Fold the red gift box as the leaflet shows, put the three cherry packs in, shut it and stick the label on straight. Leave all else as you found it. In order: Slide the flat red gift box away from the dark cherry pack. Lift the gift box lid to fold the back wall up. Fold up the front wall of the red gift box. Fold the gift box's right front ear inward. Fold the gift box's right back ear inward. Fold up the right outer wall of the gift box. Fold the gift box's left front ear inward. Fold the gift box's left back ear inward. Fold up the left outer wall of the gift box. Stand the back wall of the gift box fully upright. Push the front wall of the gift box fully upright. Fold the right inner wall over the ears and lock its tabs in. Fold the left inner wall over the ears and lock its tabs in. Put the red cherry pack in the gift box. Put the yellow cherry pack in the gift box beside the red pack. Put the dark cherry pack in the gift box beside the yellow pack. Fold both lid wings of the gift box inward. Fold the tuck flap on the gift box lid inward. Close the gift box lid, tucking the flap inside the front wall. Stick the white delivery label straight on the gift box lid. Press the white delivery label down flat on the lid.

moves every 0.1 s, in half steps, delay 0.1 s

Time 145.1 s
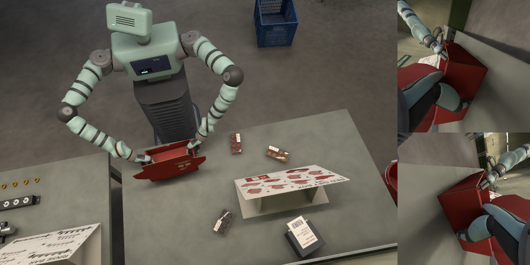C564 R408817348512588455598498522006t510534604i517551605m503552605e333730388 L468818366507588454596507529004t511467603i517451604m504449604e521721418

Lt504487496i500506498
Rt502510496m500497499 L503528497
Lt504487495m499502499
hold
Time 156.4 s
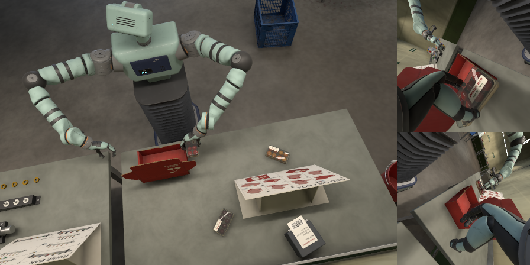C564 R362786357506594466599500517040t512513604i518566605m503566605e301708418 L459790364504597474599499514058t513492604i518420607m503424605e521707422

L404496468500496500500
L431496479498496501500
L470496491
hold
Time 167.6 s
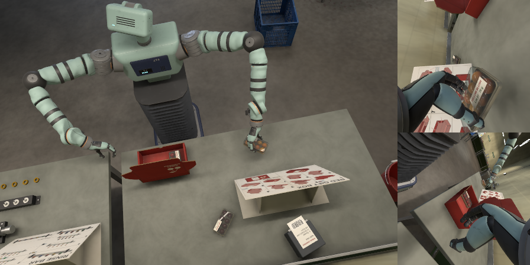C564 R363786357506594466599500517040t512513604i518566605m503566605e301708417 L546794368539588473558500582058t513506605i518435605m504435605e542704451

L457492507501508502500
L452492508500508500500
Re502502496 L449492508500508500500e501500502
L450496512502508499500e506510511
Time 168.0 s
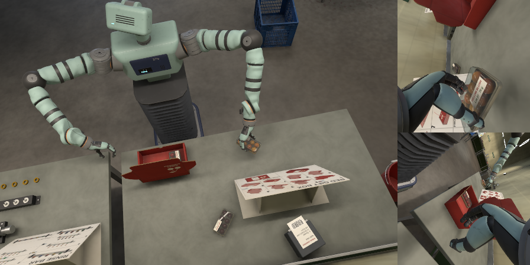C564 R362786357506594466599499517040t512513604i518566605m503566605e301707417 L537793368537588471562500579058t513506605i518435605m504435605e540701449

L440490513501510502500e502504509
L422478509498514501500e491484495
L398486514500518500500
L383488516500520500500
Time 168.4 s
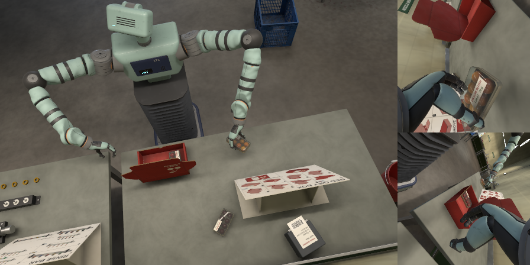C564 R363786357506594466599500517040t512513604i518566605m503566605e301709418 L520792371534588467570500572058t513506605i518435605m504435605e539699449

L381488515498520501500e484496471
L381490510501520502500t499490502e486506467
L382490504501522502500e481512458
L382492496500522503500e472514448
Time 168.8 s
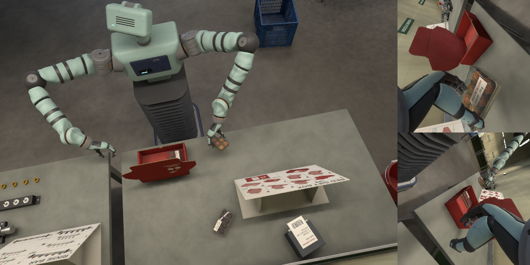C564 R362786357506594466599500517040t512513604i518566605m503566605e301709418 L490790372528588462581500558058t513506604i518435605m504435605e535699441

L383494487498522501500
L383496480500522500500
L383496474501520502500
L386496472500520503500
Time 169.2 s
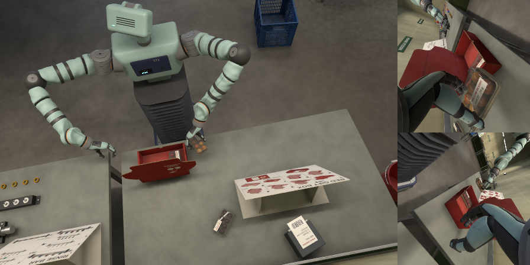C564 R362786357506594466599500517040t512513604i518566605m503566605e301709418 L467790368522588459588499547059t512506604i518435605m504435605e523700426

L386496472498522501500
L386496472498522501500e409500443
L386496472498520501500
L386496472498520501500
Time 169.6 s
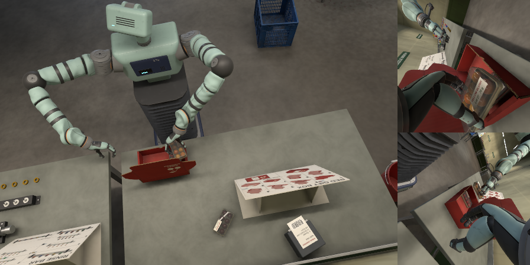C564 R362786357506594466599500517040t512513604i518566605m503566605e301709418 L442790361516588456595499532059t512507604i518435605m504435605e503700414

L388496471498520501500
L396494471498520501500
L407494475498518501500
L442494486498510501500
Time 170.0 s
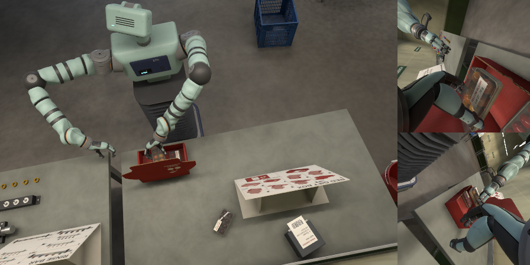C564 R362786357506594466599500517040t512513604i518566605m503566605e301709418 L418790355509589454598499518059t512507604i518435605m504435605e482701408

L479492494498504501500
L500494500
Lt501490502
hold
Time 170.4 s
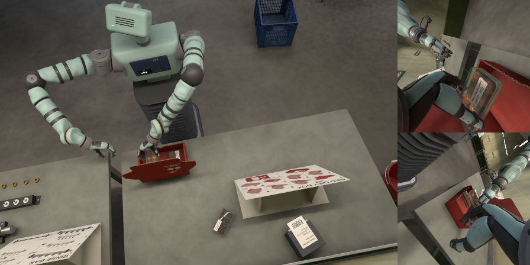C564 R362786357506594466599500517040t512513604i518566605m503566605e301709418 L415790354508588454599500516059t513507604i518435605m504436605e479701408

hold
L501496502
L506496501
hold
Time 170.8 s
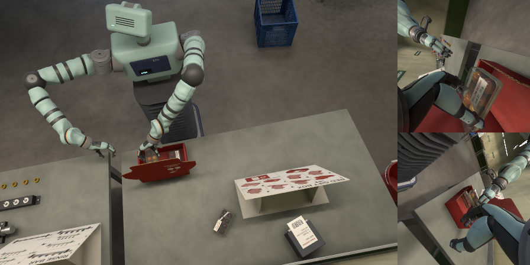C564 R362786357506594466599499517040t512513604i518566605m503566605e301709418 L415790354508588454599500516058t513506604i518435605m504436605e479701408

hold
hold
hold
L502520493
L506546485
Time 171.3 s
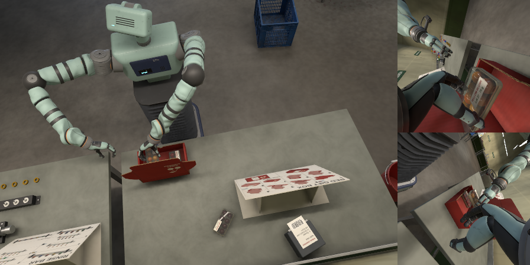C564 R362786357506594466599499517040t512513604i518566605m503566605e301709418 L415790354508588454599500516058t513506604i518435605m504436605e479703407

L505564488
L503570497
L503566503
L504554505
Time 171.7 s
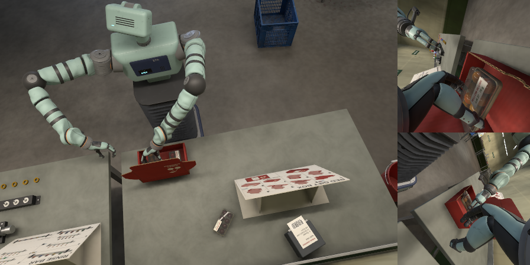C564 R362786357506594466599500517040t512513604i518566605m503566605e301709418 L416807351508588454599500516058t513506604i518435605m504436605e481718404

L504538505t499490502m500504500
L507526505
L518514506
L532504507
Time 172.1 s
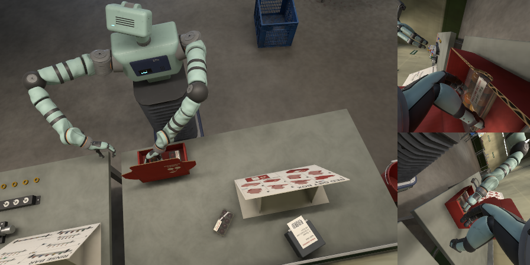C564 R362786357506594466599499517040t512513604i518566605m503566605e301709418 L417814352508588454599500516059t513507604i518435605m504436606e483725403

L538498508
L538498508
L532498507
L524498507
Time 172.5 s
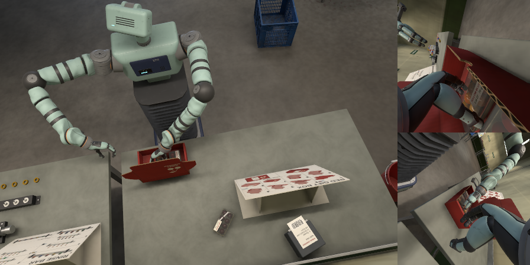C564 R362786357506594466599500517040t512513604i518566605m503566605e301709418 L425814353508588454599500516059t512506604i518435605m504436606e491725404

L514498504
hold
hold
R502470506 Lt500493502i499506500m500503499
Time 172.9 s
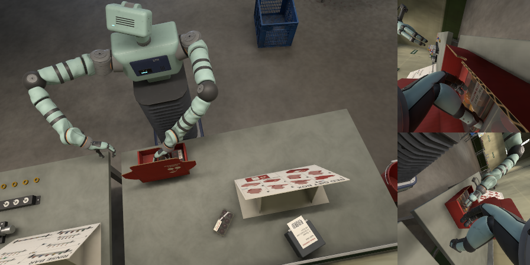C564 R362786357506594466599499517040t512513604i518566605m503566605e301709418 L427814353508588454599500516059t512506604i518435605m504436606e492725404

R500442510 L501496502t500497501i500502500m500501500
R500422516 L503494503t501500500i500499500m500499500
R501410517 L503490503t501500500i500499500m500499500
R500412516 L501466504t500501500i500498500m500498500
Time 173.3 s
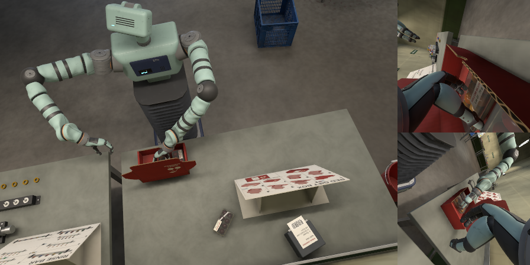C564 R362773359506594466599500517040t512513604i518566605m503566605e298705425 L427814353508588454599500516061t513508604i518434606m504434606e492724405

R500426513 L502438506t499502500i500498500m500497500
R500458510 L513416513500504500500i500494500m500495500
R501484504 L526408522503508500500t500500501i500489500m500490500
L553424536507514499500t500498501i500490500m500489500
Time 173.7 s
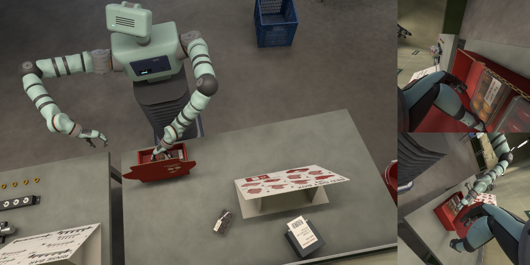C564 R362761361506594466599500517040t512513604i518566605m503566605e297704428 L429798356506588454599500513069t512510603i518428606m503429606e495708408

L578446547510520500500t500496501m500492499
L590466553510524500500t500495501
L595476556510526500500t500496500
L597482558510526500500t500496500e561476546
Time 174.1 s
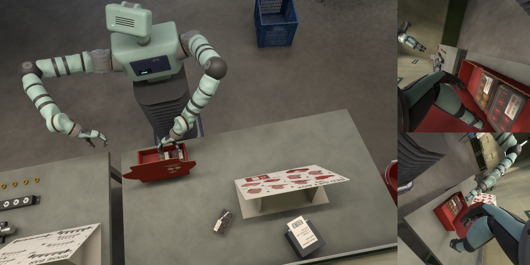C564 R362761361506594466599499517040t512513604i518566605m503566605e297704428 L447789367499591459600499497071t512504605i518422606m503421605e508697418

L593482556510526500500t500496500
L586484551510524500500
L571486543509520498500
L543492527506512498500
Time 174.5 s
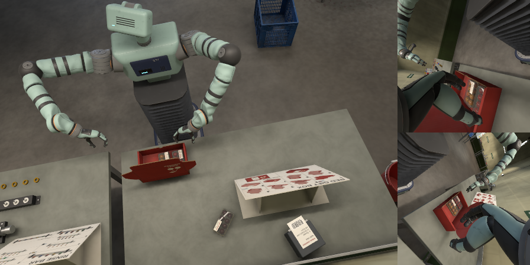C564 R362761361506594466599499517040t512513604i518566605m503566605e297704428 L464787376493593464598500481067t512501605i518422606m503421605e519692428

hold
hold
hold
hold
